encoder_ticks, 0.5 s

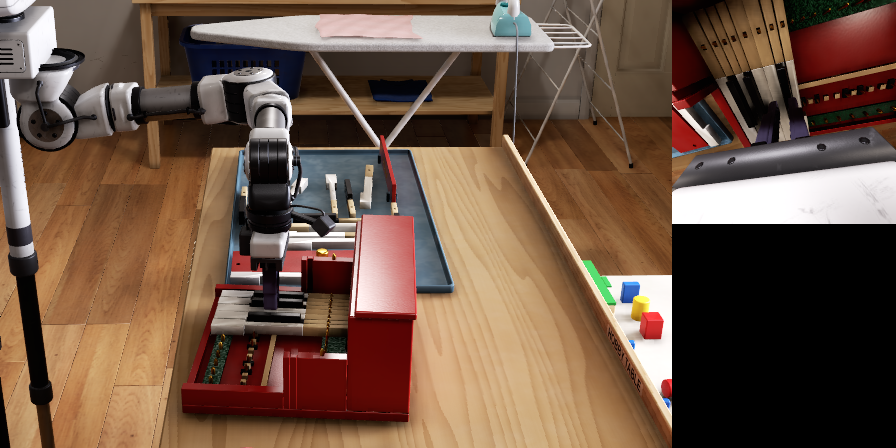R joints -1 97 88 91 83 91 95, 633 -390 77, 1 0 -100, -10 -100 0, 14. Torso joints 601. Base. Camera 654 -1842 843, 5 91 -40, 100 -5 1
2039,3153,3055,3082,2994,3088,3134,14,601,0,0,2048

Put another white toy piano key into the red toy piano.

1842,3157,3025,3251,2977,3095,3018,14,601,0,0,2048
